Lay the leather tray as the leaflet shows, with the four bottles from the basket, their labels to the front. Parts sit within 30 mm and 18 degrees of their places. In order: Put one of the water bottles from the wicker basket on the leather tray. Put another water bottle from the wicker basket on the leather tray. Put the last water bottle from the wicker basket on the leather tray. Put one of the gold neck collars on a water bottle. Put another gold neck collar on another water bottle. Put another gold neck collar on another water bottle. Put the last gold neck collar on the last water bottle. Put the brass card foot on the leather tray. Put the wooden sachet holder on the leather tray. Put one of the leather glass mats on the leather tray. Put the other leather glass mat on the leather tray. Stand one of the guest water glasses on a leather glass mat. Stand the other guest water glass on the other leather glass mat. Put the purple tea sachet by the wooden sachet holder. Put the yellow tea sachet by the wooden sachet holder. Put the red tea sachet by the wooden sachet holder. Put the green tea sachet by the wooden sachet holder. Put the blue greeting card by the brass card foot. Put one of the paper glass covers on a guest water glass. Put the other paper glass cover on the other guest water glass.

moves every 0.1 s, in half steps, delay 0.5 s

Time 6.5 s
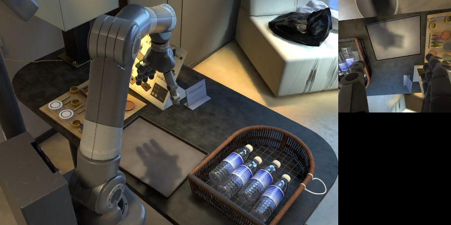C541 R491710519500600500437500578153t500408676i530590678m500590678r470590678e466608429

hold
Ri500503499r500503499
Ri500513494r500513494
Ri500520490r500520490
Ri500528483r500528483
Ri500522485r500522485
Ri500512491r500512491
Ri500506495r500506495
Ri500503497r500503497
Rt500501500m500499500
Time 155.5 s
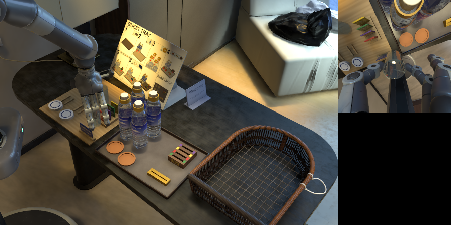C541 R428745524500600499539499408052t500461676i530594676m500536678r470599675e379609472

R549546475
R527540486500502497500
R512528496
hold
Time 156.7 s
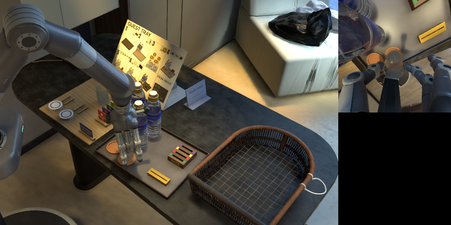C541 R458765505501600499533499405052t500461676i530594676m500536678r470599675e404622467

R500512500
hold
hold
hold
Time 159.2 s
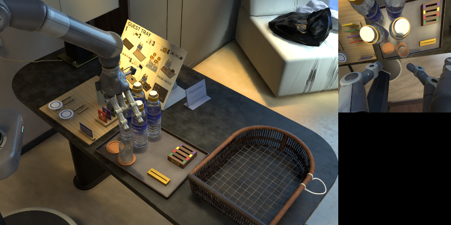C541 R446730520502600498572497430065t500455676i530624657m500543678r470624658e379609468

R465496615501422502500i500500499e563532532
R473496616501426502500
R479498617501428502500i500501499
R482506617501430502500
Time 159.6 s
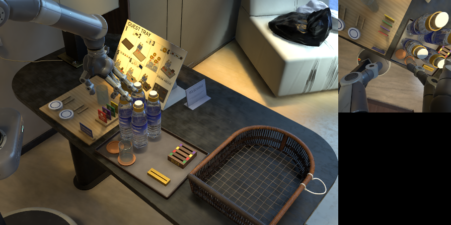C541 R433728539503600499598497480065t500455676i530624657m500543678r470625657e379609472

R487526611501436502500
R489548604502440499500
R491574583502452499500
R492592559502466499500e540566555
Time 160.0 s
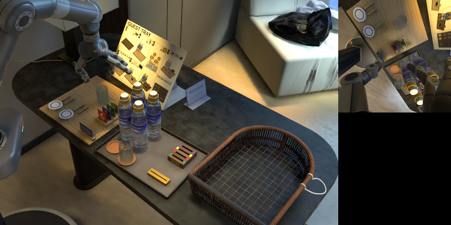C541 R426727568502600500589499545065t500455676i530624657m500543678r470625657e395618483

R498592534503480500500
R501582517503490500500
R501564504503496498500
R500546500
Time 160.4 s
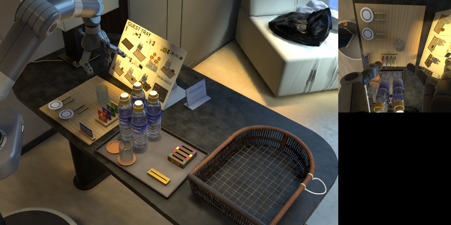C541 R423737591501600500561500579065t500455676i530625656m500543678r470625657e405632500

R502522499
R502506499
hold
hold
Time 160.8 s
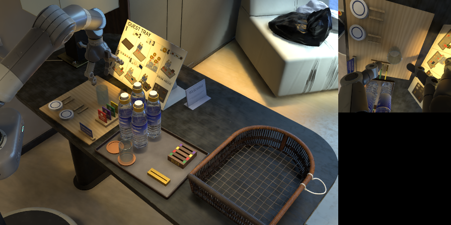C541 R422754596500600500552500586065t500455676i530625657m500543678r470625657e411641507

R502516499
R502536499
R502546499
R500546500
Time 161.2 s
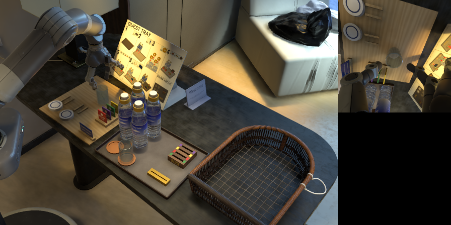C541 R422758596501600501552498585065t500455676i530625657m500543678r470625657e412643508

R498538501501500502500
R500528500
R502514499
hold
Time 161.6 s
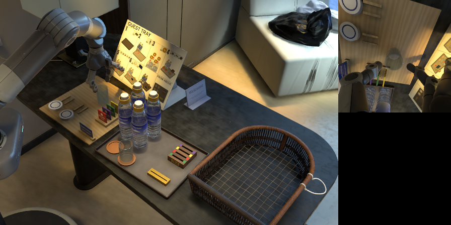C541 R423765596501600501552498585065t500455676i530625657m500543678r470625657e413646510

hold
hold
Rt500504500m500496500
Rt500505500m500495500
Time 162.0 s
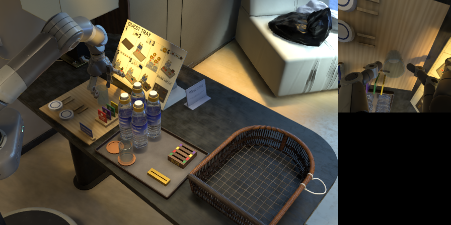C541 R423771596500600501552499585065t500455676i530625657m500543678r470625657e414650511

Rt500505500m500495500
Rt500505500m500495500
Rt500501500m500495500
Rm500494500
Rt500502499m500497499
Rt500506499i500496503m500494498r500496503
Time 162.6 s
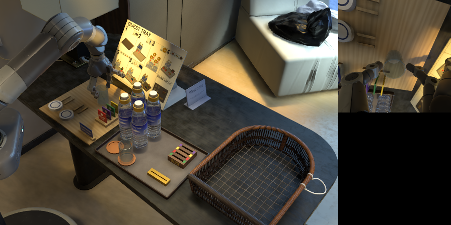C541 R423771596501600502552498585059t500458676i530625657m500540678r470625657e414650511

Rt500510498i500493506m500489497r500493506
Rt500510498i500493506m500488497r500493506
R500496500i500492506m500487497r500492506
R500476500i500492506r500492506
R500452497500498500500i500492506r500492506e495478484
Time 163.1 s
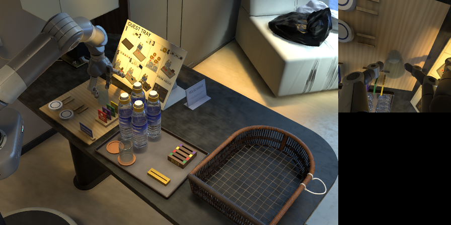C541 R423771596501600502552498585054t500459676i530625657m500536679r470625657e414650511

R499426486500492500500i500492505r500492505e491462469
R501410469500484500500i500492505r500492505e487448454
R502414440500470500500i500492505r500492505e489440433
R501432413498456501500i500492505r500492505e491440416
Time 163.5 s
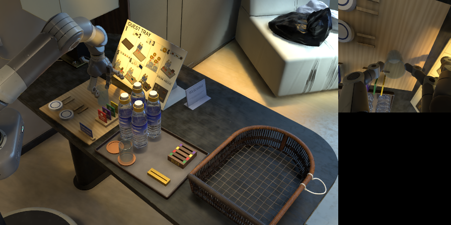C541 R423770596500600502552498585051t500461676i530616664m500535678r470616664e414649511

R502462395498448501500i500492504r500492504e492450408
R502484388498442501500e495460405
R505498382498436501500e495470405
R513504382498434501500i500497501r500497501e496478407
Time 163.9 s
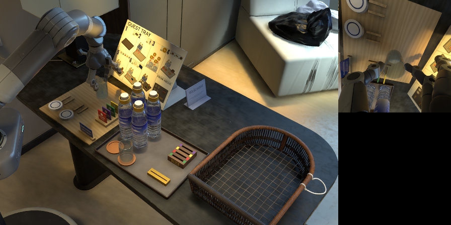C541 R423756593501600502546498589051t500461676i530607670m500535678r470607670e412641505

R522508385498430501500e498486408
R531508390498426501500e499494410
R542508397497426500500e504504416
R551508405497426500500
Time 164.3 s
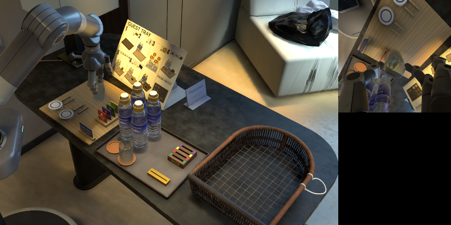C541 R423747572500600502510498600051t500461676i530598675m500535678r470598675e410630484

R558520415498426501500
R560534421500426500500
R548548441500442500500
R529558462499464498500
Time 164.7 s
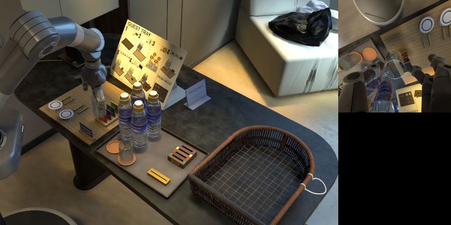C541 R428748543499600502450498587051t500461676i530595676m500535678r470595676e409626459

R515554483499482498500
R505542494499492498500
R502524499
hold
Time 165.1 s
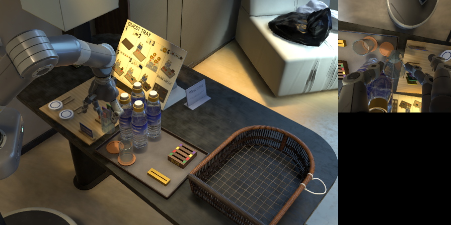C541 R439753527498600501415498552051t500461676i530595676m500535678r470595676e412631447

hold
hold
R500510500498500501500e510512500
R501520502
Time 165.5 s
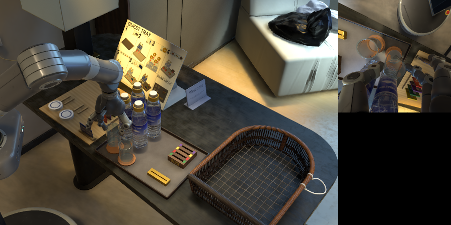C541 R444764521498600501407498536051t500461676i530595676m500535678r470595676e417637446

R502520503498500501500
R501512502
R499510498
R499510498
